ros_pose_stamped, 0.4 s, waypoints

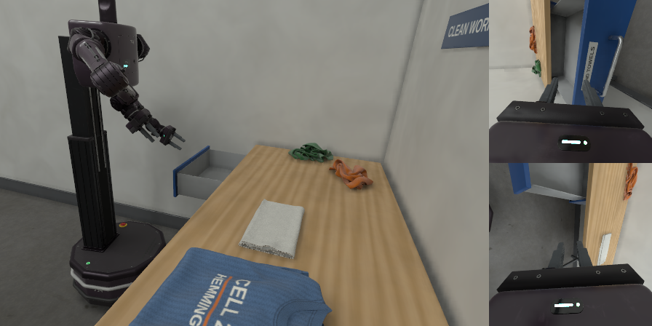R 294 -129 975, 71 -1 -70, 70 0 71, 24. L 293 249 828, 89 -16 -43, -43 7 -90, 48. Base. Camera 826 -1370 1372, -9 93 -36, 99 12 7
right_pose: {position: {x: 0.2935, y: -0.1286, z: 0.9748}, orientation: {x: 0.654, y: 0.652, z: 0.270, w: 0.273}}
right_gripper: {position: 0.0243}
left_pose: {position: {x: 0.2935, y: 0.2490, z: 0.8276}, orientation: {x: -0.546, y: 0.647, z: -0.409, w: 0.340}}
left_gripper: {position: 0.0477}
base: {forward: 0.0000, left: 0.0000, turn_left: 0.000}

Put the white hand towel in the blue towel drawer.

right_pose: {position: {x: 0.2934, y: -0.1285, z: 1.0186}, orientation: {x: 0.654, y: 0.652, z: 0.270, w: 0.273}}
left_pose: {position: {x: 0.2933, y: 0.2485, z: 0.8718}, orientation: {x: -0.546, y: 0.647, z: -0.410, w: 0.341}}
base: {forward: 0.0002, left: -0.0001, turn_left: 0.000}
